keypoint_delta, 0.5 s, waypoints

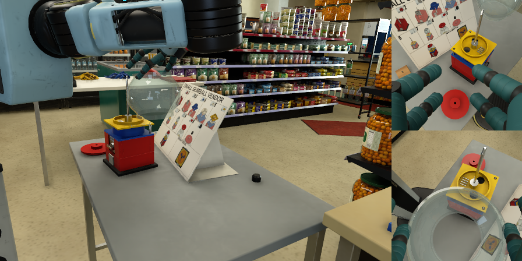R -132 78 847, -60 74 31, 47 0 88, 112, tips 19 -73 127, 19 73 127, -19 63 131, -19 -64 131. L -422 48 1081, 73 65 -21, -28 0 -96, 32, tips 19 24 131, 19 -24 131, -19 -24 131, -19 24 131. Base. Camera 432, 1 30 96, 100 -3 0

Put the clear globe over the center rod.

R462381562500498494492498498t500499501i500501500m500482504r500517504 L499499500500501500500501500t500500500i500499500m500500500r500500500
